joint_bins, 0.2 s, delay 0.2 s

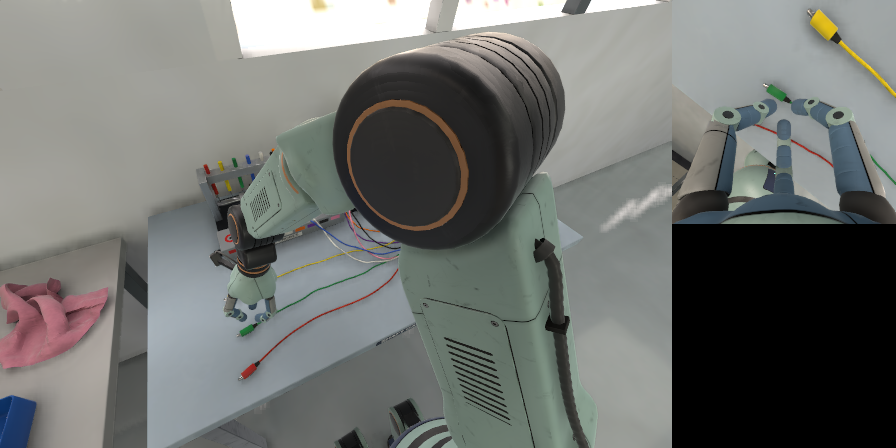R joints -23 17 114 18 38 88, 370 232 62, -4 26 -97, 18 -95 -26, 20, tips 0 -18 147, 16 9 146, -16 9 147. Torso joints 233. Base. Camera 47 177 631, 62 -29 -73, -42 -91 0

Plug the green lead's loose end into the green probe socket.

128 128 128 128 128 128 37 128 128 128 128 128 128 128 128 128 128 128 128 128
